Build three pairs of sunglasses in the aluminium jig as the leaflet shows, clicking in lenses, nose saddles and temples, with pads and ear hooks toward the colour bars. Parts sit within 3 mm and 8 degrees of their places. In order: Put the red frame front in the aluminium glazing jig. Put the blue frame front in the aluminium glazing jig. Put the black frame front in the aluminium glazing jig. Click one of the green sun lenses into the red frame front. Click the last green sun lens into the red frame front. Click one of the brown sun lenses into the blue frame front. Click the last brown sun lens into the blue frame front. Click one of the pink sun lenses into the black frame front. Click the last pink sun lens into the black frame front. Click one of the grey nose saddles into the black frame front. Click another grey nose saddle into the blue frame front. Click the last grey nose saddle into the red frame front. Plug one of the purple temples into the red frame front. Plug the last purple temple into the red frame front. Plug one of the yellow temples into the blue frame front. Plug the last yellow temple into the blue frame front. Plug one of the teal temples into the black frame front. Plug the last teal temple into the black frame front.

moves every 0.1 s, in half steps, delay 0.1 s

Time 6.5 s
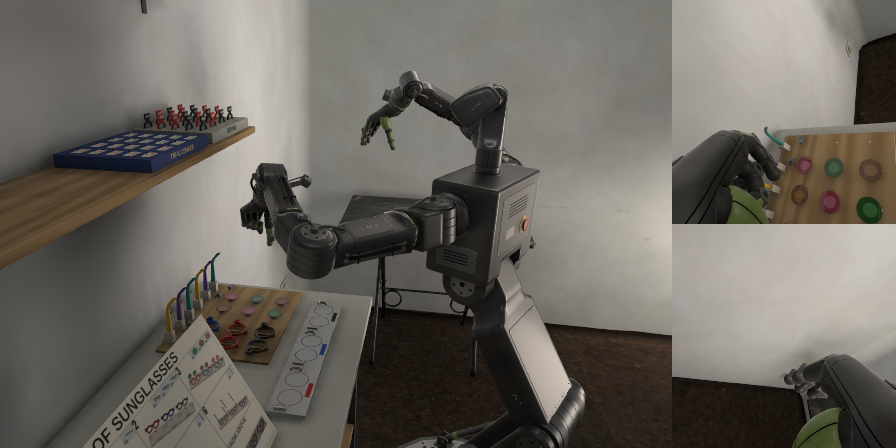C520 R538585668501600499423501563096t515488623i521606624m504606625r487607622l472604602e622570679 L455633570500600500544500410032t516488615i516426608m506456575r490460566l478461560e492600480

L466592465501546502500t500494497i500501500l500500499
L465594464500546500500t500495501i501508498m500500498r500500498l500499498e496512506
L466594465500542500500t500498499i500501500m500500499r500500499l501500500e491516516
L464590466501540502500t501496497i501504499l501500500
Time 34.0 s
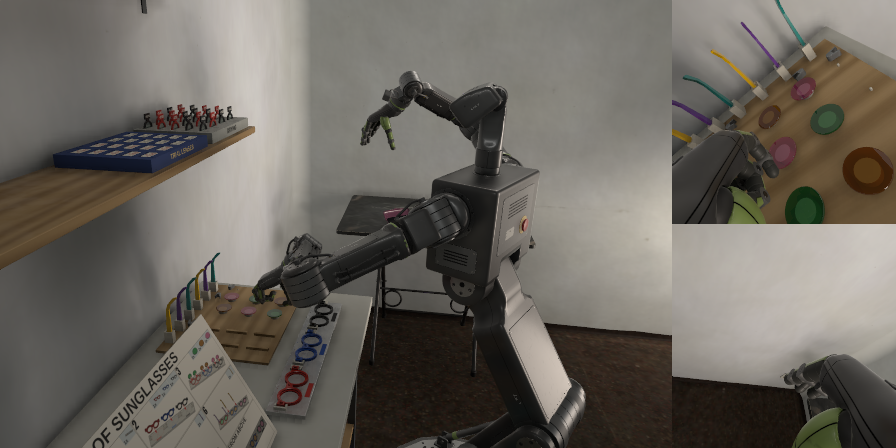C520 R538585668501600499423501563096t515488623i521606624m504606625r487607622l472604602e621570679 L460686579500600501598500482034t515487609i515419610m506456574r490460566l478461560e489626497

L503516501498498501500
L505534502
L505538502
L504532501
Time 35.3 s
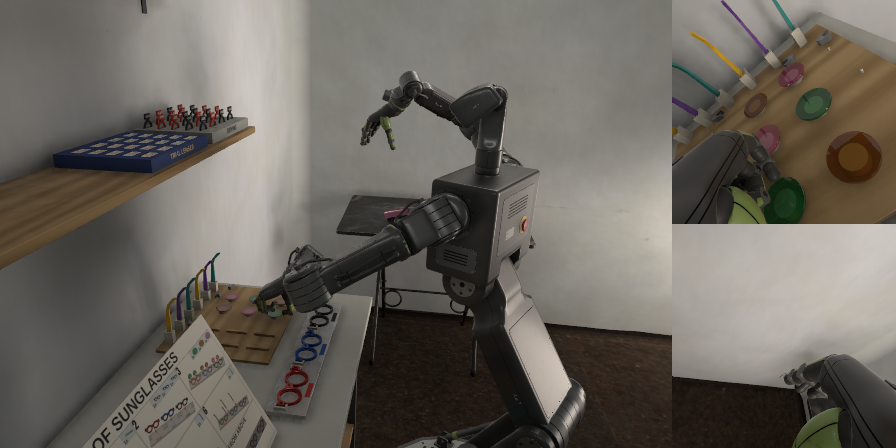C520 R538585668501600499423501563096t515488623i521606624m504606625r487607622l472604602e621570679 L461694580500600500598500482025t516481607i517426608m506456574r490460566l478461560e490630499

Lt500498499i500502499m500500498r500500499l501500499
Lt500497499i500503499m500500497r500500497l501500497
Lt500495499i500504499m500500497
Lt500496499m500500497r500500497l501500497
Lm500500497r500500497l500500498
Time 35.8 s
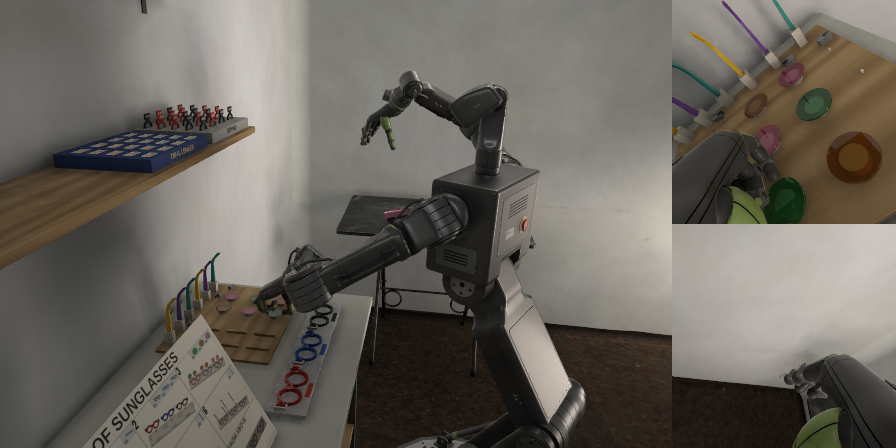C520 R538585668501600499423501563096t515488623i521606624m504606625r487607622l472604602e621570679 L461694580500600500598500482025t516481606i516426607m506456571r490460563l479461557e490630499

Lm500500497l500500498
Lm500500497r500500497l500500498
hold
Lm500500497r500499498l500499498
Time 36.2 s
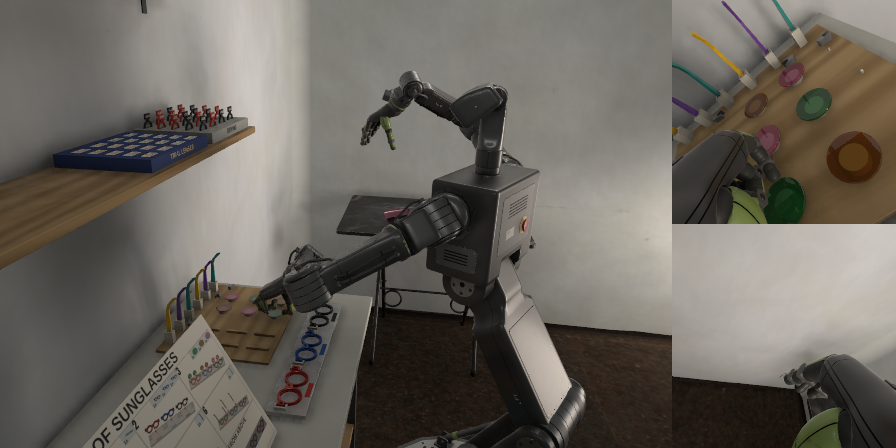C520 R538585668501600499423501563096t515488623i521606624m504606625r487607622l472604602e621570679 L461694580500600500598500482025t516481606i516426607m506456567r490460560l479461554e490630499

L501490497
L502474493
L506464475i501504499m500499499r500499499l500499499
L512462447
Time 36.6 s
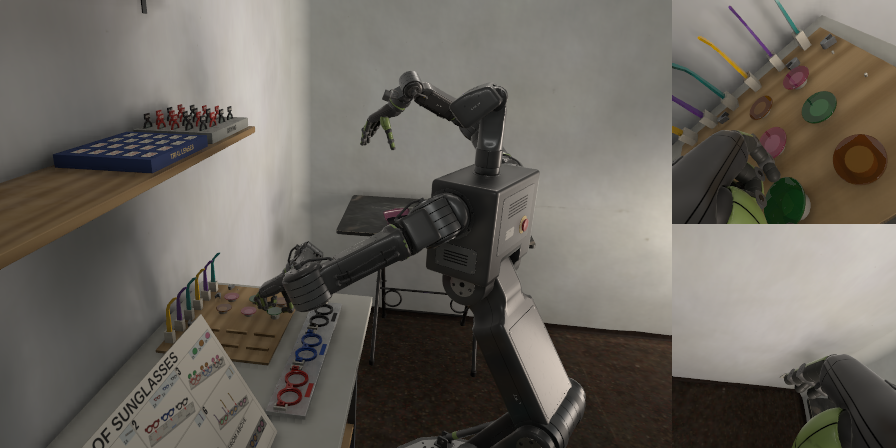C520 R538585668501600499423501563096t515488623i521606624m504606625r487607622l472604602e621570679 L461691579500600500598500482025t516481606i516425608m506456565r490459558l479460553e490629498

L517468419
L520478403
L520488397
L521494394502500499500
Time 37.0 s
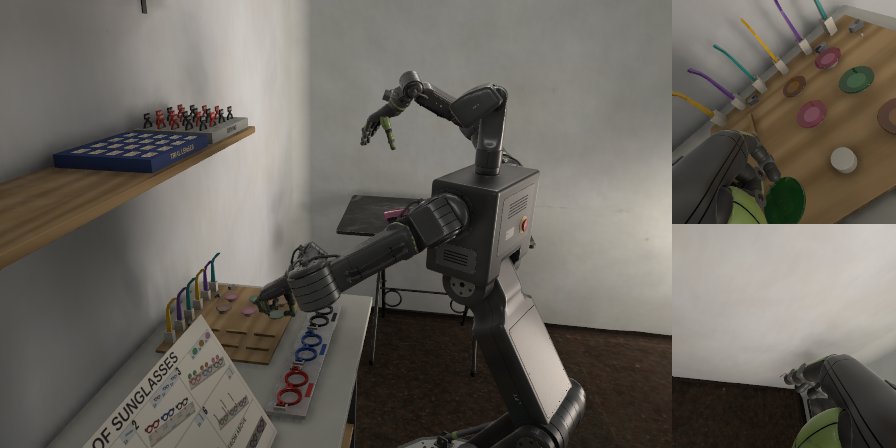C520 R538585668501600499423501563096t515488623i521606624m504606625r487607622l472604602e622570679 L465685560499600500598501482025t516481606i517425608m506455564r490458558l478459552e494621483

L522496396
L522496396
L522498396
L522498396
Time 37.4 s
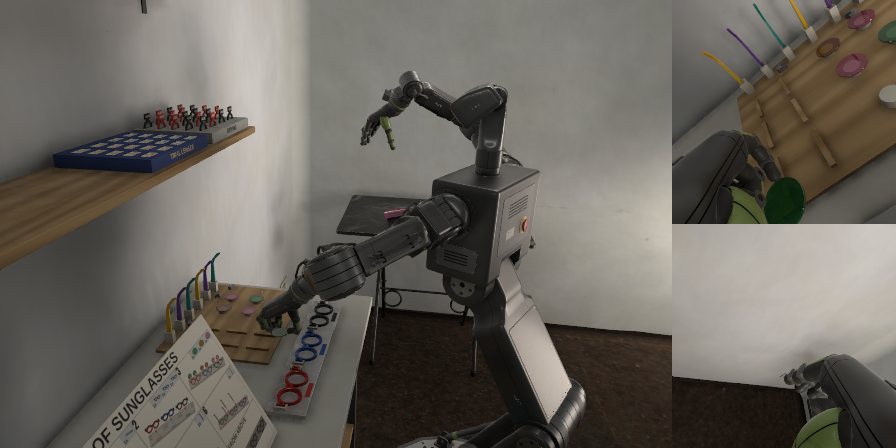C520 R538585668501600499423501563096t515488623i521606624m504606625r487607622l472604602e621570679 L469685537499600501598501482025t516481606i517425608m506455564r490458558l478459552e504605465

L521498394e560422459
L521498394
L522502396
L523508398
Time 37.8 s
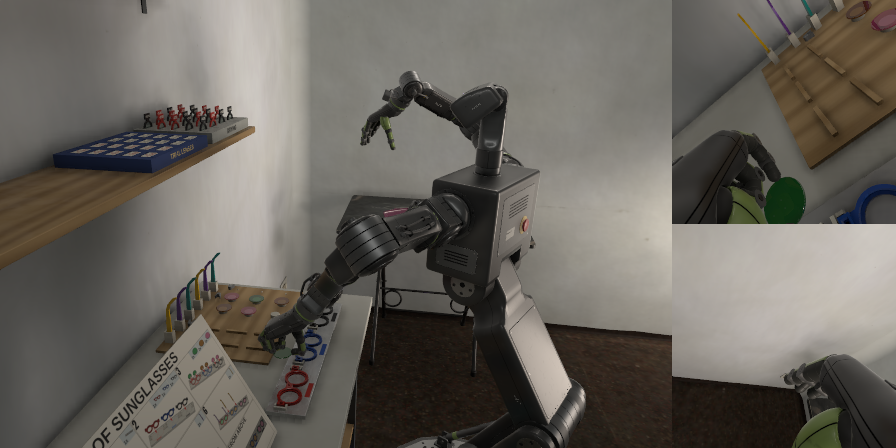C520 R538585668501600499423501563096t515488623i521606624m504606625r487607622l472604602e621570679 L473685514500600501598501482025t516481606i517425608m506455564r490458558l478459552e518587456

L519510406
L517512419
L513514438
L508512459
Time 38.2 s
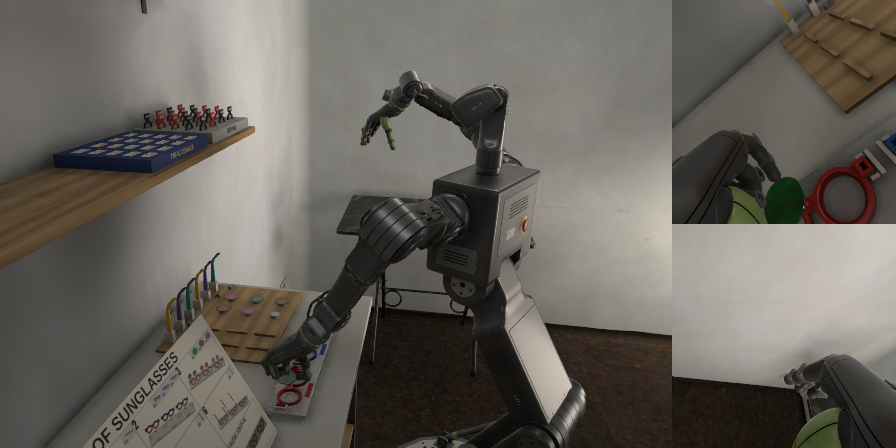C520 R538585668501600499423501563096t515488623i521606624m504606625r487607622l472604602e621570679 L477688494500600501598500482025t516481606i517425608m506455564r490458558l478459552e528579452

L507506478
hold
L502498499
hold
hold
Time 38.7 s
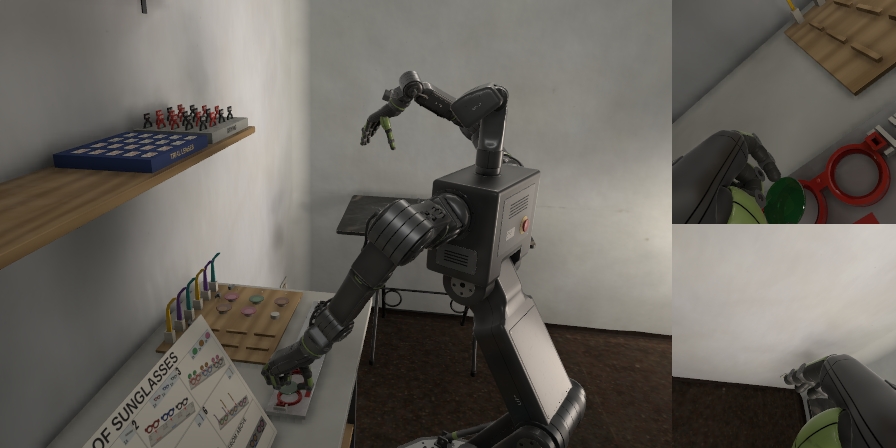C520 R538585668501600499423501563096t515488623i521606624m504606625r487607622l472604602e621570679 L478690490500600501598500482025t516481606i517425608m506455564r490458558l478459552e531579451

hold
L504508501499500503500
L505520502498502505500
L503522503
L503518503
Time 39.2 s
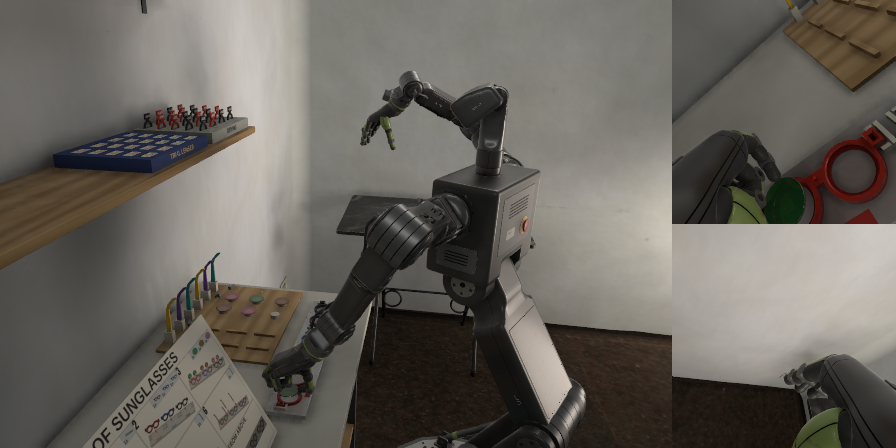C520 R538585668501600499423501563096t515488623i521606624m504606625r487607622l472604602e621570679 L478692490498600500598502482025t516481606i517425608m506455564r490458558l478459552e530582450

L503508501
Lt500497500i500503499
Lt500499500i500501500
Lt500501500i500499500
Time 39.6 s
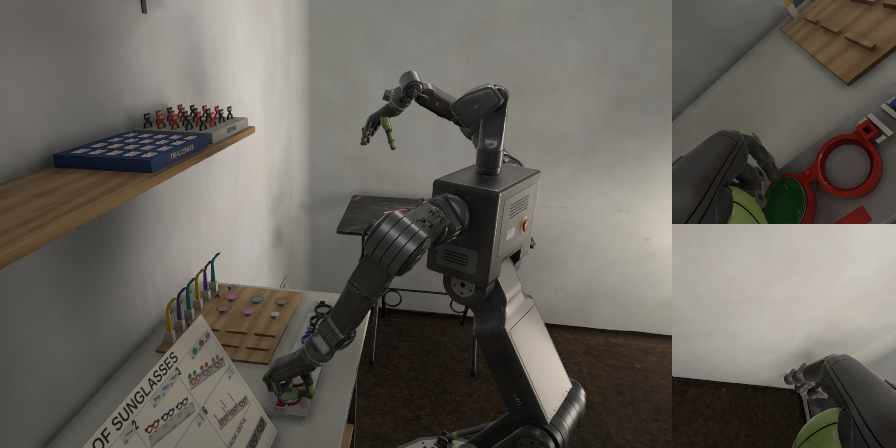C520 R538585668501600499423501563096t515488623i521606624m504606625r487607622l472604602e621570679 L479694490497600500598502481025t516480606i517425608m506455564r490458558l478459552e529584450

Lt500503501i500497500
Lt499504501
Lt500503501
Lt500502501i500499500
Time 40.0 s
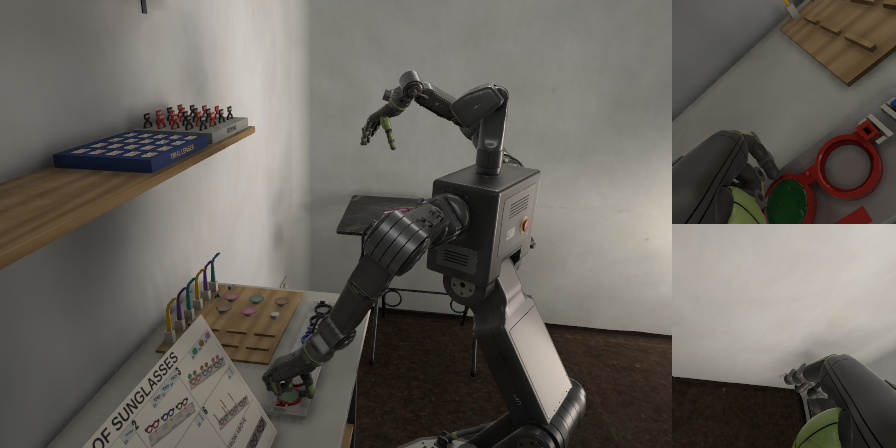C520 R538585668501600499423501563096t515488623i521606624m504606625r487607622l472604602e621570679 L478694490498600500598502481028t516482607i517423607m506455564r490458558l478459552e529584450

hold
Lt501496500i500506500m500501510r500501508l501502508
L504494499502500499500t502488500i501512500
L506488498503500497500i501512500l500501506
L502488499t500499499i500500499m500500502l500500501
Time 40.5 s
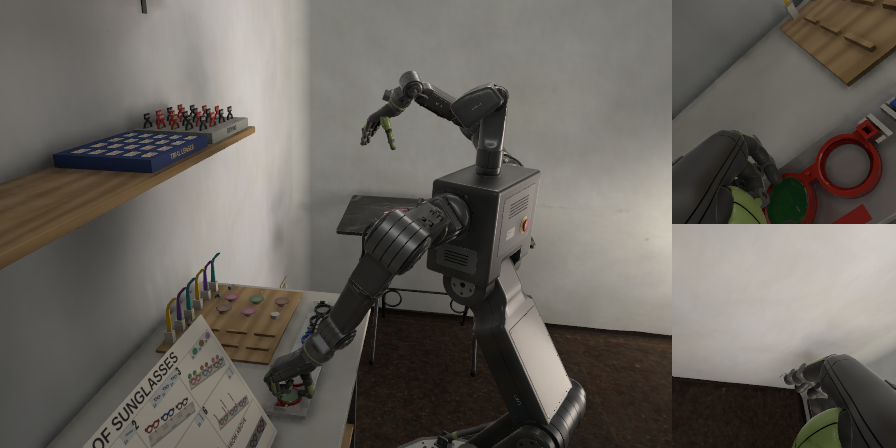C520 R538585668501600499423501563096t515488623i521606624m504606625r487607622l472604602e621570679 L479694490499600501598501481017t517476607i517431608m506456573r490460565l479461559e530583450

Lt500500499i500500499m500500497r500500498l500500498
L503496501t500499500i500502501m500500501r500500501l501500500
L503496501t500503500i500503500m500500501r500500501l500500501
Lt500499499i501506499m500500499r500500499l500499499
